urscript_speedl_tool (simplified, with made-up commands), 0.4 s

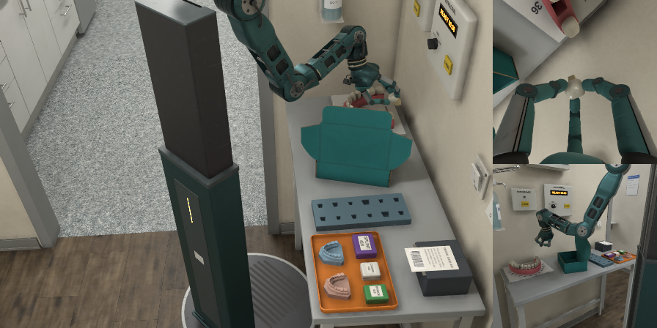R 402 968 1486, 75 66 -6, 63 -69 36, 27, tips 0 -22 152, 18 11 152, -19 11 152. Base. Camera 1135, -5 63 77, 100 7 0

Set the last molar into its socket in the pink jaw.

speedl(in_tool([0.078, -0.027, 0.025, 0.61, -0.35, 1.40]), a=5)
rq_move(235)
set_thumb([0.000, 0.000, 0.000])
set_index([0.000, 0.000, 0.000])
set_middle([0.000, 0.000, 0.000])
set_base([0.000, 0.000, 0.000])
